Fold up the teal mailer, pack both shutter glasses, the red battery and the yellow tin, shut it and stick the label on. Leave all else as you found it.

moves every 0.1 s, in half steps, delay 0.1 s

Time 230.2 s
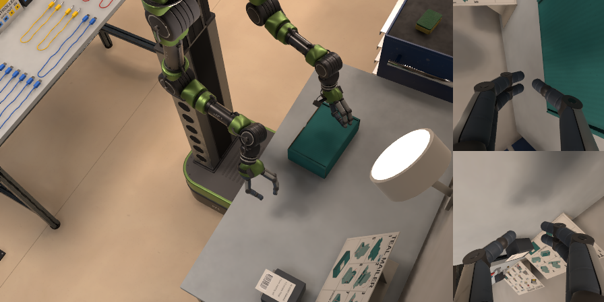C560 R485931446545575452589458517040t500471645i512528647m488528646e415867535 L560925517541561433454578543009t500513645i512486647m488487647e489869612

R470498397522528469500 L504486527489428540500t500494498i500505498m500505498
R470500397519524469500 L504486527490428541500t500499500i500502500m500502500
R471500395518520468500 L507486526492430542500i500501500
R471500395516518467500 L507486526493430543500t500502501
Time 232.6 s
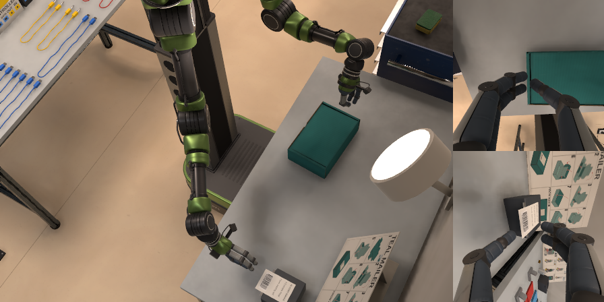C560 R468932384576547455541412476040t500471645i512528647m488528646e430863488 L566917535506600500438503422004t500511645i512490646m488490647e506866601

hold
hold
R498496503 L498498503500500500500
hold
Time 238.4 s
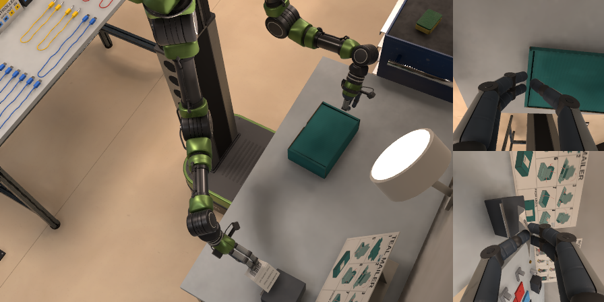C560 R474918384576547456541412476000t500495644i512507646m488506646e431873491 L567926535501600502442502419004t500511645i512490646m488490647e507875601

R568476626498502499500
R574472638498502499500t500517490i500484492m500486493
R574472641t500518490
R575472640500502500500i500483492m500485493 L499498502
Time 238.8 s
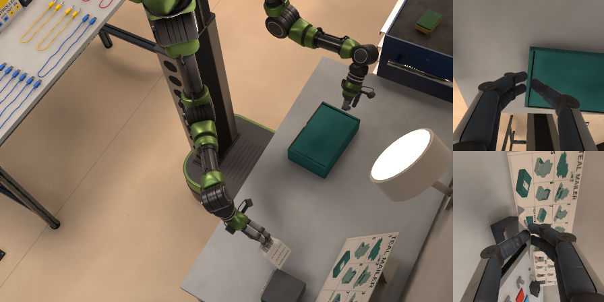C560 R487914406575547454540412476000t500495644i512507646m488506646e431877511 L567926536501600502442502419004t500511645i512490646m488490647e507875601

R574474638t500519489i500483491m500485492
R574474638500502497500i500482491m500484492
R574474638500502497500t500520488i500481490
R574474638
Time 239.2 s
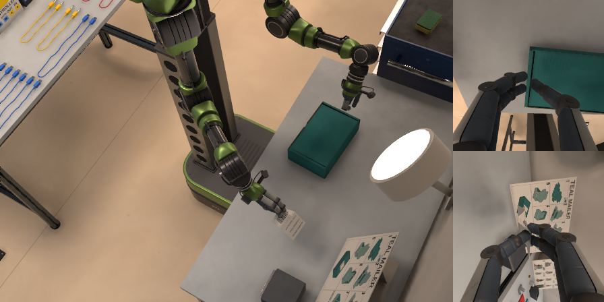C560 R500910429574547453540412475000t500495643i512506646m488506645e426878527 L567926536501600502442502419004t500511645i512490646m488490647e507875601

R574474638501502498500t500521487i500480489m500483491
R573480640
R571486641500502500500
R567494643
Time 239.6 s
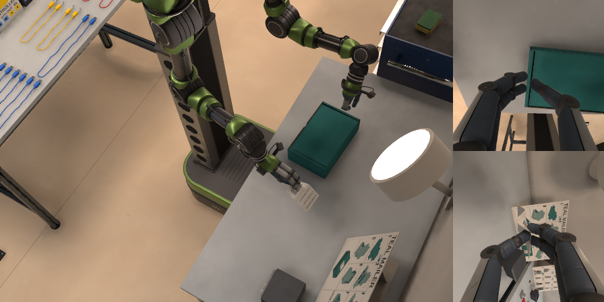C560 R513906452573547451540412474000t500496643i512506645m488506645e416877533 L567926536501600502442502419004t500511645i512490646m488490647e507875601

R563500645
R560508646501502498500
R559512647
R559518647501502498500
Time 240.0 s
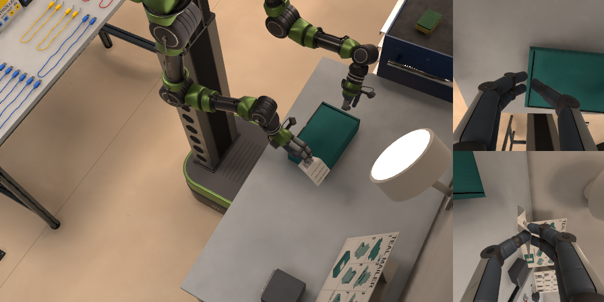C560 R524907477573547450539412474000t500496643i512506645m488505645e409876528 L567926536501600502442502419004t500511645i512490646m488490647e507875600

R559520647
R558520646
R557520640500500500500
R548522626
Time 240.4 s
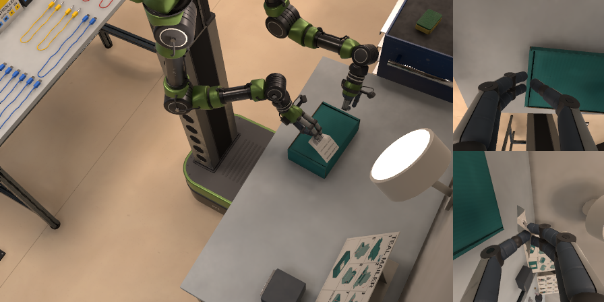C560 R534910501572547449538412473000t500496643i512506645m488505645e415877521 L567926536501600502442502419004t500511645i512490646m488490647e507875600

R541524602500502500500t500521488i500479488m500482491
R528526574
R518530545
R507528523t500516492i500483491m500486494
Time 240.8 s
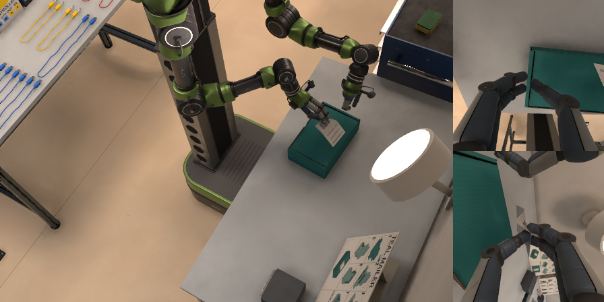C560 R540915515572546448538411473000t500496643i512506645m488505645e423878520 L567926536501600502442502419004t500511645i512490646m488490647e507875601

Rt500514493i500485492m500489494
hold
R497502500m500488494
hold
